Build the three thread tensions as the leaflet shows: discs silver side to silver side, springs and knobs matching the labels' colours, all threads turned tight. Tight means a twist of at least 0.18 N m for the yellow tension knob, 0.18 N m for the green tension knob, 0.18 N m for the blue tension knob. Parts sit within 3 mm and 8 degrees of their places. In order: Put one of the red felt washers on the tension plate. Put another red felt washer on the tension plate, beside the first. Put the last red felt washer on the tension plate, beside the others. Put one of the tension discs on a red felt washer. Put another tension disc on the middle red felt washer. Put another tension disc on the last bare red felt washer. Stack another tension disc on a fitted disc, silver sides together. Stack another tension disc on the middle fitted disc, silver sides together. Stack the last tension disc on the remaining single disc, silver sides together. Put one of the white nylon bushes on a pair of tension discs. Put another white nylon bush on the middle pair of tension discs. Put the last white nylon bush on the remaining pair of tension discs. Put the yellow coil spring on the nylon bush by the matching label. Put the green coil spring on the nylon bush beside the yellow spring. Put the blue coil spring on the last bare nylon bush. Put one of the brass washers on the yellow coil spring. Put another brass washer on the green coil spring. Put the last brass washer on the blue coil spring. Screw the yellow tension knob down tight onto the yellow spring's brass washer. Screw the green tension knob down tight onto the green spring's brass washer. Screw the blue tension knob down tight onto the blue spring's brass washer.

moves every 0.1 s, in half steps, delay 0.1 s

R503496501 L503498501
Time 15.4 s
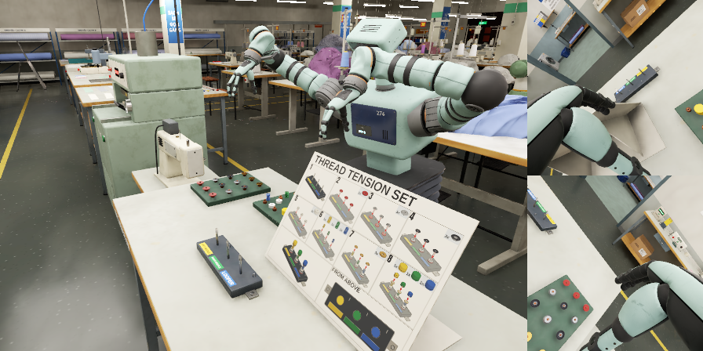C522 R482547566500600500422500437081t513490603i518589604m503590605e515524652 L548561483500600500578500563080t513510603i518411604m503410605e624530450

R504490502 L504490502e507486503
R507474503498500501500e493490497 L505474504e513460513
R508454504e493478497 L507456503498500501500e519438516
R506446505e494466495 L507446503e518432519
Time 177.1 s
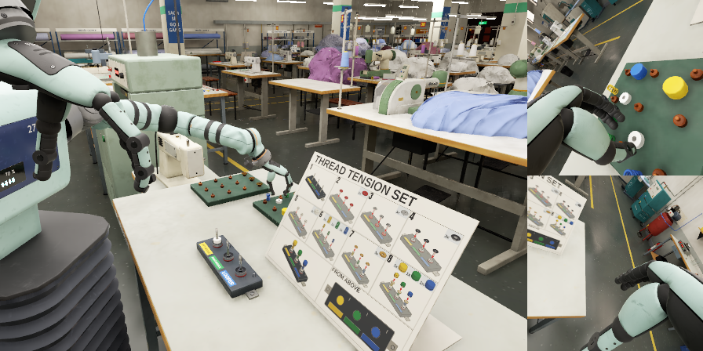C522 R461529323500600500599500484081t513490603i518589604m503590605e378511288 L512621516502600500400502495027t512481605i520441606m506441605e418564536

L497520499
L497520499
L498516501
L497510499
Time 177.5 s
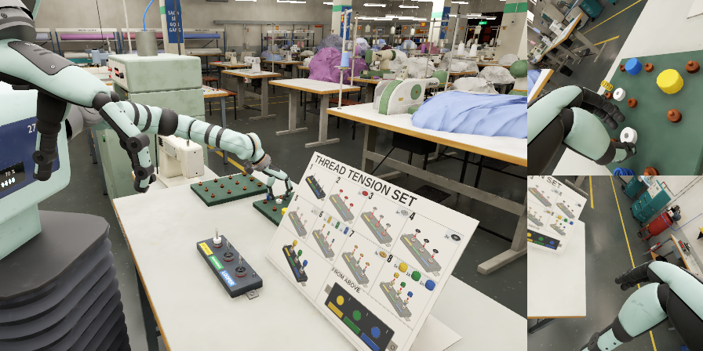C522 R461529323500600500599500484081t513490603i518589604m503590605e378511288 L512626516502600500400502495027t512481605i520441606m506441605e418566535

L497504499
hold
hold
Lt500496500i500504500m500503500
Lt500494500i500506500m500505500
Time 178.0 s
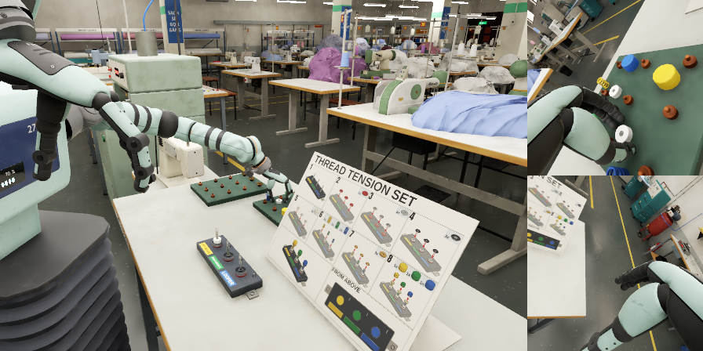C522 R461529323500600500599500484081t513490603i518589604m503590605e378511288 L512628516502600500400502495027t512481605i520441606m506441605e418567535

Lt500494500i500506500m500505500
Lt500495500i500506500m500505500
Lt500495500i500506500m500505500
Lt500499499i500502499m500501499
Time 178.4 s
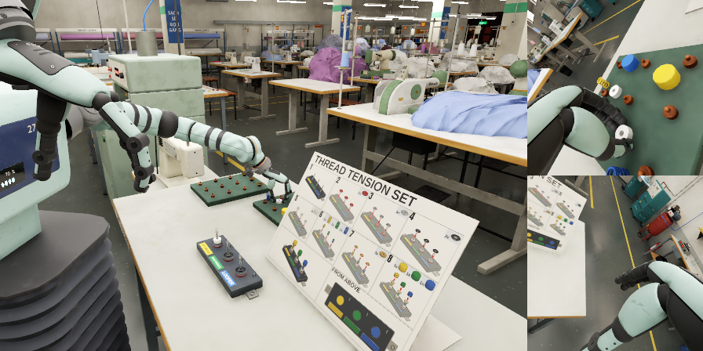C522 R461529323500600500599500484081t513490603i518589604m503590605e378511288 L512628516502600500400502495016t512476605i520447606m506447606e418567535

Lt501494498i499502499m500502499
Lt501490497i499503498m500503498
L497496499i499504499
L497488499
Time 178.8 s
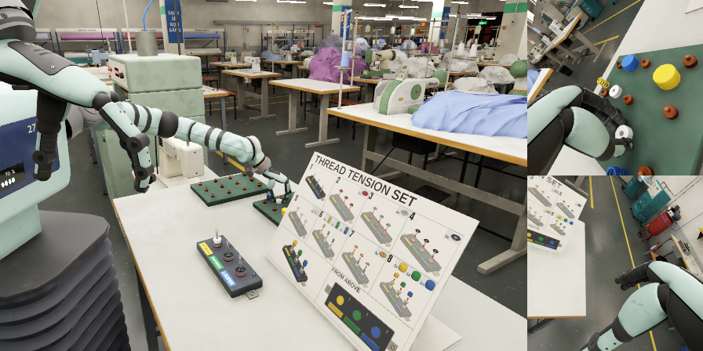C522 R461529323500600500599500484081t513490603i518589604m503590605e378511288 L512628516502600500400502495014t513474604i520448605m506447605e418567535

L497478499
L497464499
L497452495
L486436473499508498500
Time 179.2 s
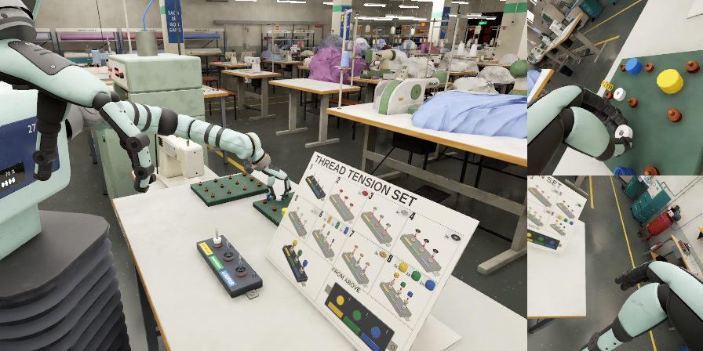C522 R461529323500600500599500484081t513490603i518589604m503590605e378511288 L512622516502600500400502495014t513474604i520448606m506447605e418563537

L474428445499518498500
L464444423500522500500
L458468407501526502500
L457486401498526501500
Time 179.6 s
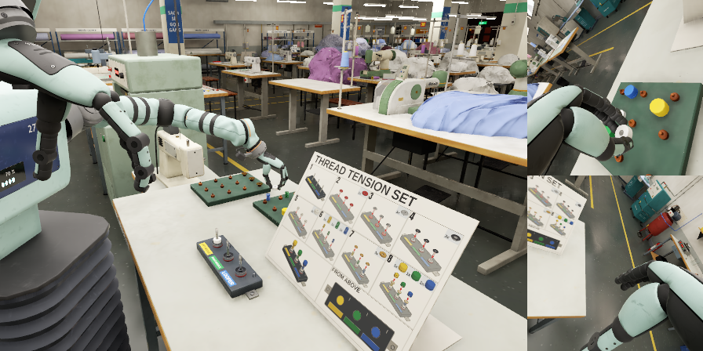C522 R460529323500600500599500484081t513490603i518589604m503590605e378511288 L506610502503600500400503508014t513474604i520448606m506447605e417557539

L454494398498526501500
L453496399498528501500
L453498399498528501500
L453498399498528501500
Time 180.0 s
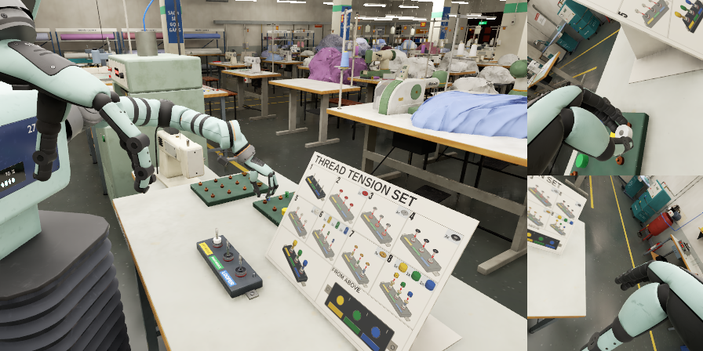C522 R461529323500600500599500484081t513490603i518589604m503590605e378511288 L497609480503600500404503528014t513474604i520448606m506447605e419560537

L453498399500528500500
L454498398500526500500
L455498400498526501500
L454498401498526501500
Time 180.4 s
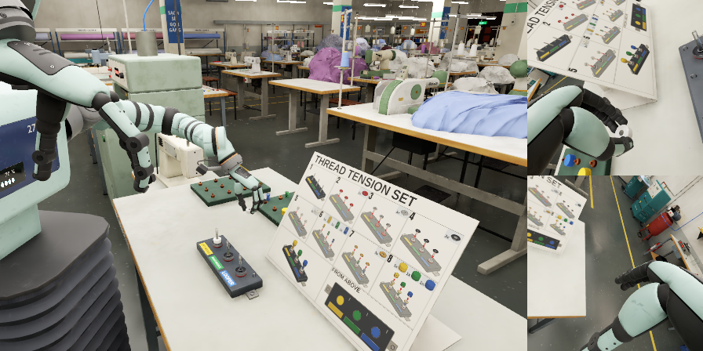C522 R460529323500600500599500484081t513490603i518589604m503590605e378511288 L487609458503600499412503547014t513474604i520448606m506447605e425567531

L455498402498524501500
L462500419498516501500
L470502438
L480506460
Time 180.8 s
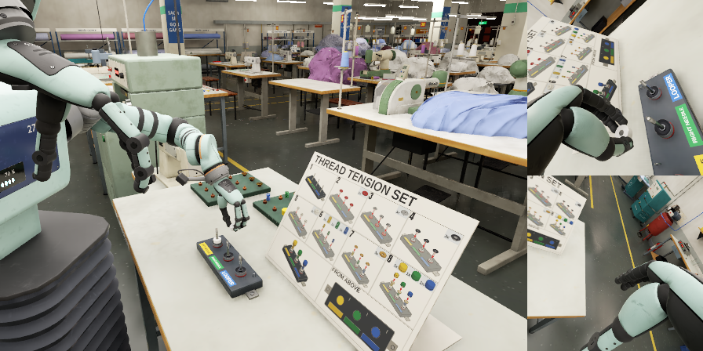C522 R461529323500600500599500484081t513490603i518589604m503590605e378511288 L478610439502600499419502559014t513474604i520448606m506447605e432573521

L488508479
L494504492
L497500499
hold
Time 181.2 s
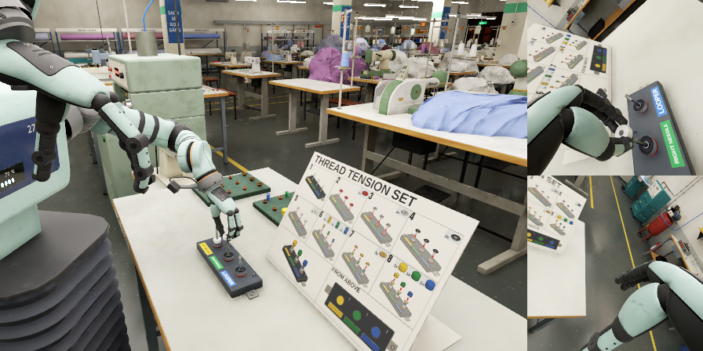C522 R460529323500600500599500484081t513490603i518589604m503590605e378511288 L476612434502600498419503559014t513474604i520448606m506447605e433575519

hold
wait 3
L498498504
hold
hold
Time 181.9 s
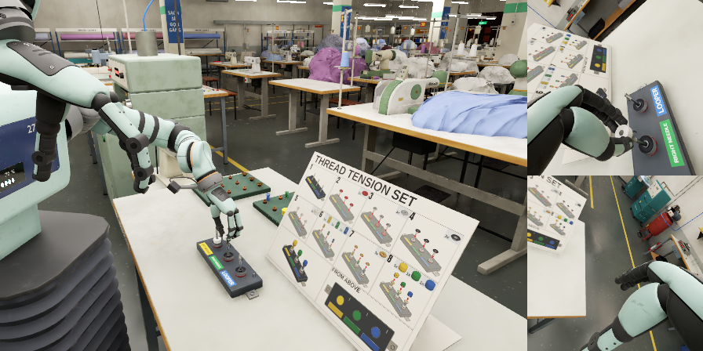C522 R460529323500600500599500484081t513490603i518589604m503590605e378511288 L476612435502600498419503559014t513474604i520448606m506447605e432575519

hold
L498502501
L498506501
L497508502
L497508502
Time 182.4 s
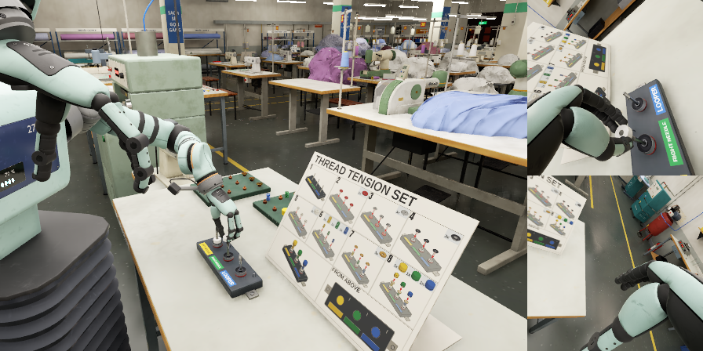C522 R461529323500600500599500484081t513490603i518589604m503590605e378511288 L476614435502600498419502559014t513474604i520448606m506447605e432576519

L498504501
Lt500493498i499505498
hold
hold
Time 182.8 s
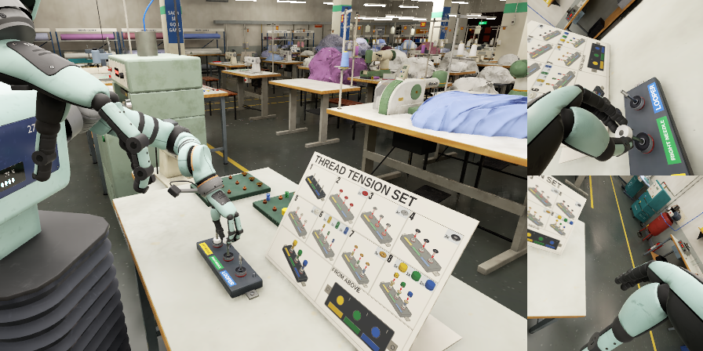C522 R461529323500600500599500484081t513490603i518589604m503590605e378511288 L476614435502600498419503559014t512474604i520449605m506447605e431576519

L498510501
L500522500
L498530501
L498534501
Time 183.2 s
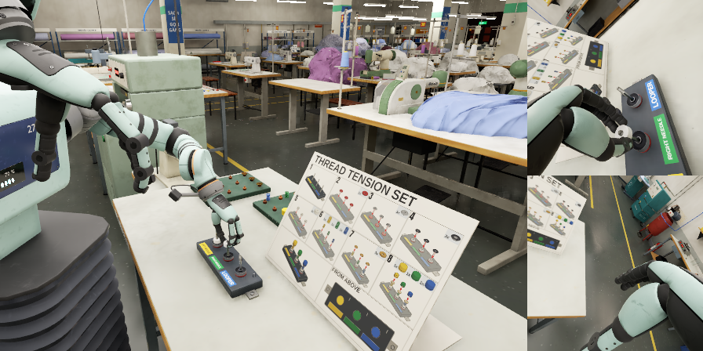C522 R461529323500600500599500484081t513490603i518589604m503590605e378511288 L476619435502600498419502559014t512474604i520449605m506447605e430579519

L498526501
L498516501499500498500
L498508501
L498500501
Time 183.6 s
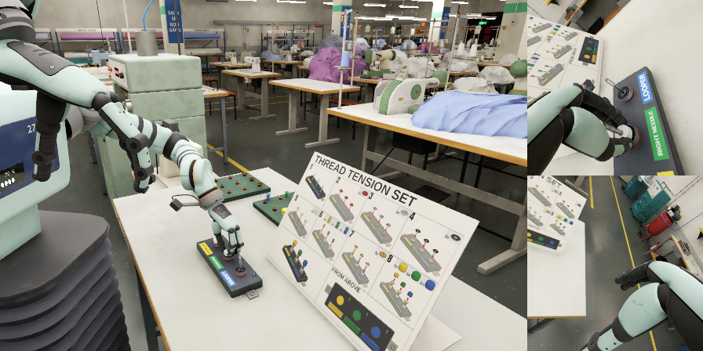C522 R460529323500600500599500484081t513490603i518589604m503590605e378511288 L476624435502600498419503559014t512474604i520449605m506447605e428581518

hold
hold
Lt501494498i500503499
L498496501500502500500t500498500i500501500m500501500
L498496501500504500500t500501500i500499500m500499500
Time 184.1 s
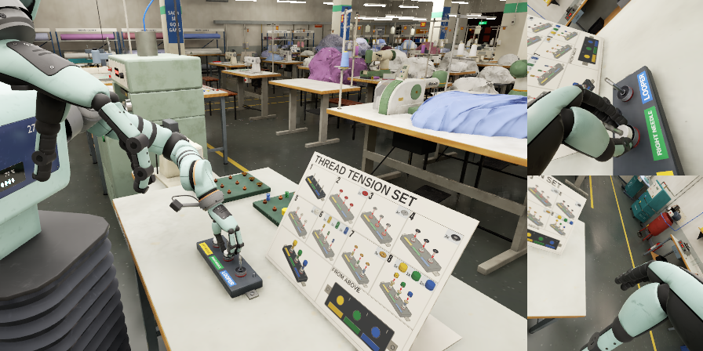C522 R461529323500600500599500484081t513490603i518589604m503590605e378511288 L476624435502600498420503559014t512475604i520448605m506447605e428581519

L498496501t500501500m500498500
L498494501t500502500i500498500m500498500
L498488501t500502500i500497500m500497500
L498476501t500504500i500494500m500496500
